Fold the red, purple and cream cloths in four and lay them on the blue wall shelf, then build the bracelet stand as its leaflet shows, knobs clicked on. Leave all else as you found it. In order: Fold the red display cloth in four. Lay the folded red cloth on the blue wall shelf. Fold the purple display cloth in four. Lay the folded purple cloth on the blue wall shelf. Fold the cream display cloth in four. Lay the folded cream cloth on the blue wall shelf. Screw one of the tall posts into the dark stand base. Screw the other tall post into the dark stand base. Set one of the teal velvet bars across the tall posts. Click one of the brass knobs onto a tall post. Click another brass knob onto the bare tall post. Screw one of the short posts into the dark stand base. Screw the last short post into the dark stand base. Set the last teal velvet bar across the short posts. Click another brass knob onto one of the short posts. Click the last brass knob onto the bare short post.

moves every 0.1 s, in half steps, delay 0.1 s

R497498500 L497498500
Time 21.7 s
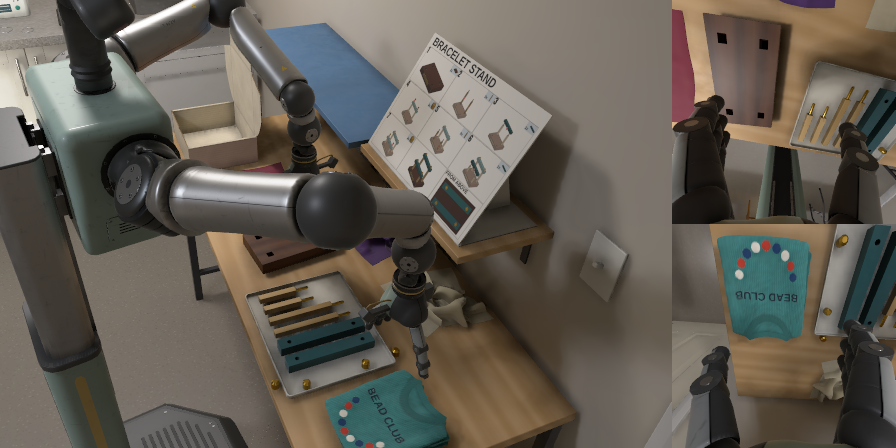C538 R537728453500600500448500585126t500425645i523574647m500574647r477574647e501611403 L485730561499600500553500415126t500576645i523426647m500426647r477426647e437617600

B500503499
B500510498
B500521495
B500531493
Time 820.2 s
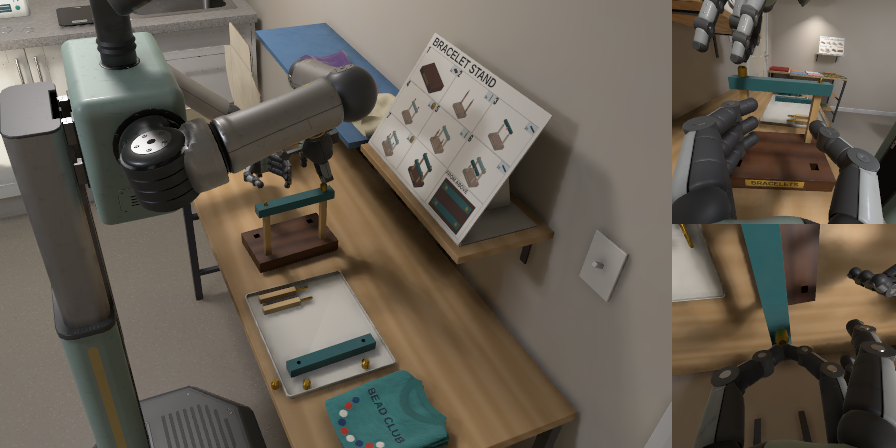C538 R496719582513597521460486590000t500492639i523576646m500503643r477576646e507621502 L462735603546500411411500454059t500539645i523462647m500462647r477463647e373674644

Rt500494502i500496501m500504503r500496501
Rt500495502i500506497r500506497
Rt500501500i500514494m500496498r500514494
Rt500518491i500515493m500472481r500515493
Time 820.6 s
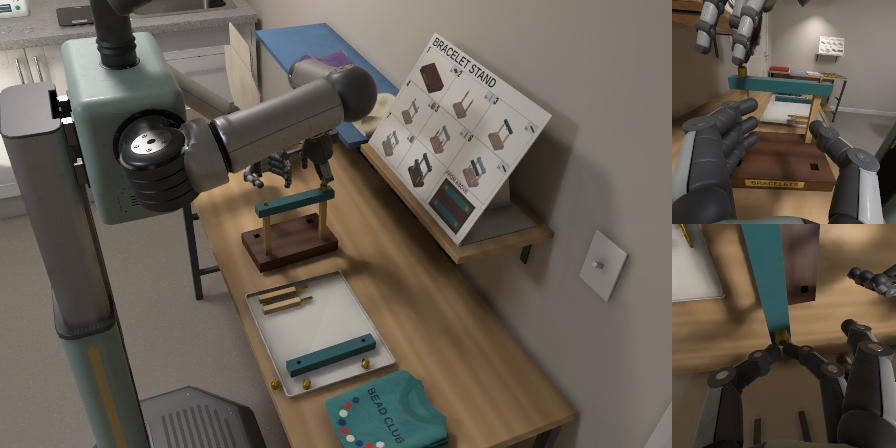C538 R496719582513597521460486590001t500487641i523574646m500506645r477574646e507621502 L462735603546500411411500454059t500539645i523462647m500462647r477462647e373674644

Rt500532480i500508496m500458461r500508496
Rt500529480i500496502r500496502
Rt500522486i500493504m500468473r500493504
Rt500516490i500493503m500474481r500493503
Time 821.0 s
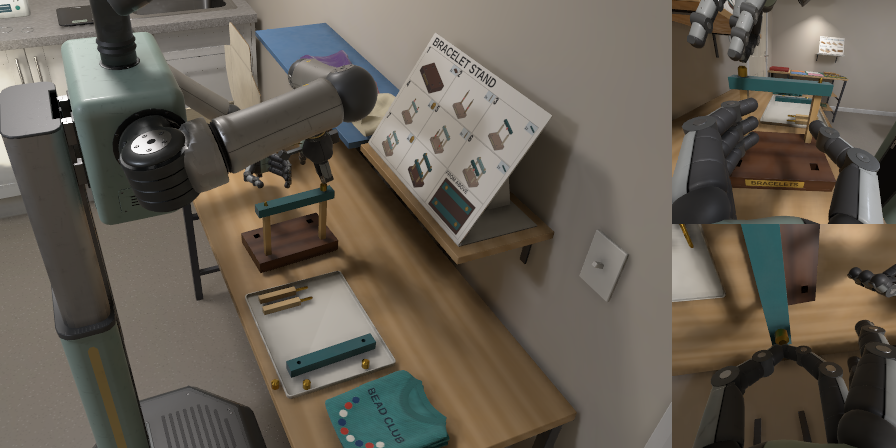C538 R496719582513597521460486590000t500492639i523582643m500502643r477582643e507621502 L462735603546500411411500454059t500539645i523462647m500462647r477463647e373674644

Rt500510494i500493503m500482488r500493503
Rt500504497i500493503m500490494r500493503
Rt500498501i500493503m500498500r500493503
Rt500495502m500505503
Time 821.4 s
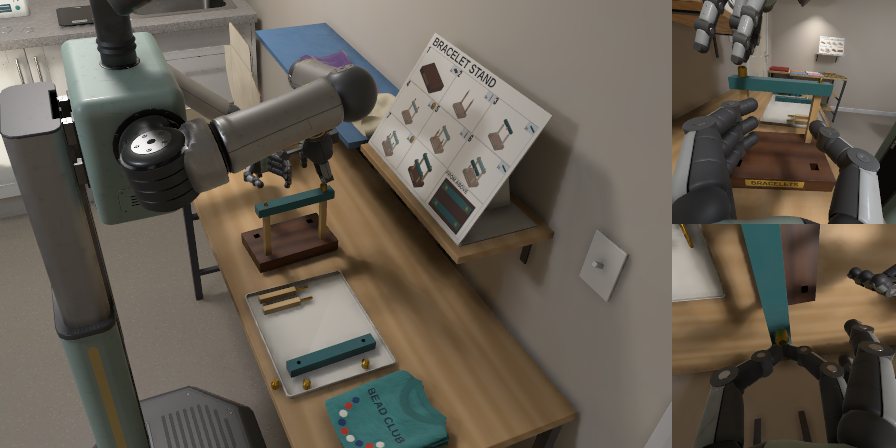C538 R496719582513597521460486590000t500491640i523574647m500503643r477574647e507621502 L462735603546500411411500454059t500539645i523462647m500462647r477462647e373674644

Ri500505498r500505498
Ri500512494m500503502r500512494
Rt500514493i500515493m500478486r500515493
Rt500529483i500510495m500459466r500510495
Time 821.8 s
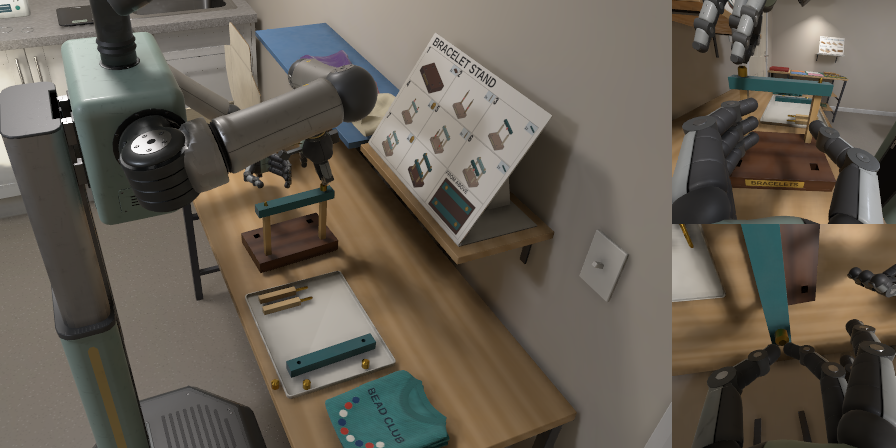C538 R496719582513597521460486590001t500487641i523579645m500506646r477579645e507621502 L462735603546500411411500454059t500539645i523462647m500462647r477463647e373674644

Rt500532477i500502499m500458456r500502499
Rt500526482i500493504m500463465r500493504
Rt500520487i500493504m500469474r500493504
Rt500513492i500493503m500475482r500493503
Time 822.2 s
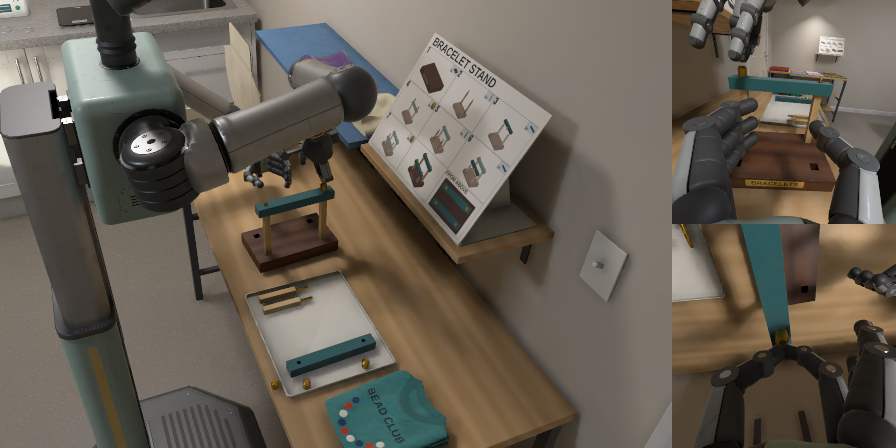C538 R496719582513597521460486590000t500493639i523581644m500502643r477582644e507621502 L462735603546500411411500454059t500539645i523462647m500462647r477462647e373674644

Rt500507496i500493503m500483489r500493503
Rt500502499i500493503m500491495r500493503
Rt500497502i500493503m500500501r500493503
Rt500494503i500498500m500504503r500498500
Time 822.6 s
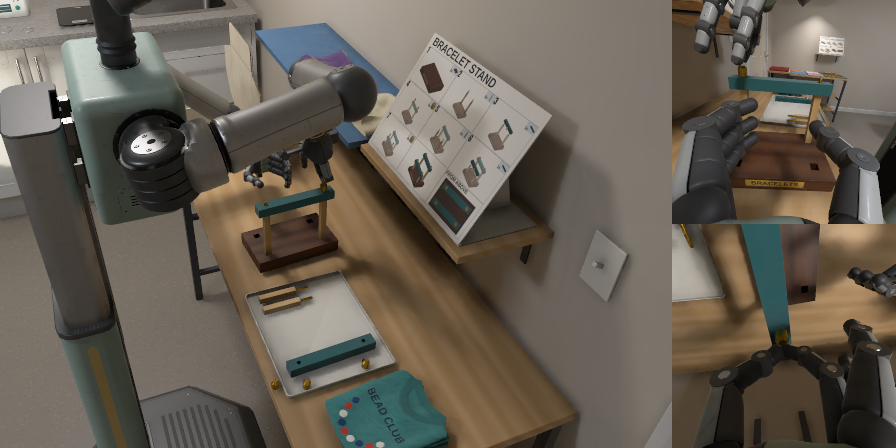C538 R496719582513597521460486590000t500491639i523573647m500503643r477573647e507621502 L462735603546500411411500454059t500539645i523462647m500462647r477463647e373674644

Ri500507497r500507497
Rt500502499i500514493m500495498r500514493
Rt500519490i500514493m500472480r500514493
Rt500532479i500508496m500458460r500508496
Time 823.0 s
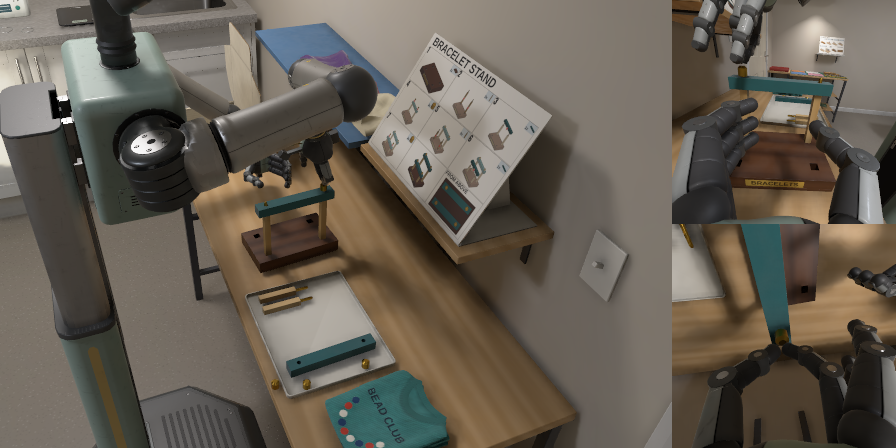C538 R496719582513597521460486590000t500488641i523580644m500503644r477580644e507621502 L462735603546500411411500454059t500539645i523462647m500462647r477462647e373674644

Rt500530479i500498501m500461460r500498501
Rt500523484i500493503m500466470r500493504
Rt500517489i500493503m500472478
Rt500511494i500493503m500479486r500493503
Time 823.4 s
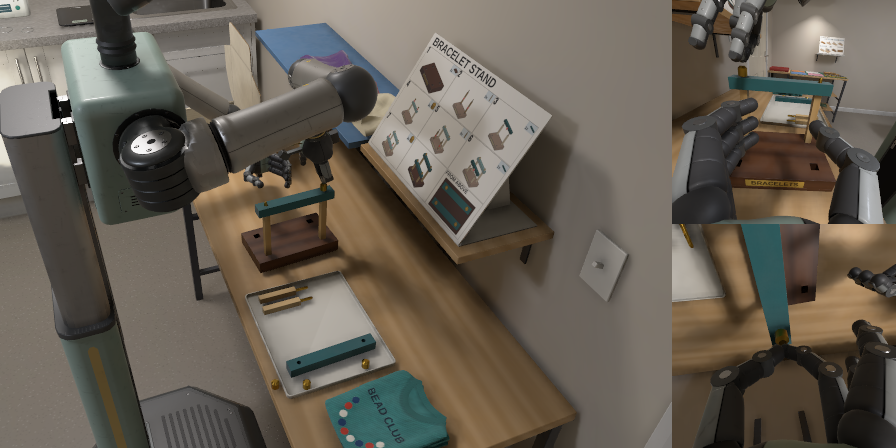C538 R496719582513597521460486590000t500492639i523580644m500502643r477580644e507621502 L462735603546500411411500454059t500539645i523462647m500462647r477463647e373674644

Rt500505497i500493503m500487492r500493503
Rt500499500i500493503m500495498r500493503
Rt500494503i500493503m500504503r500493503
Ri500503499m500505503r500502499
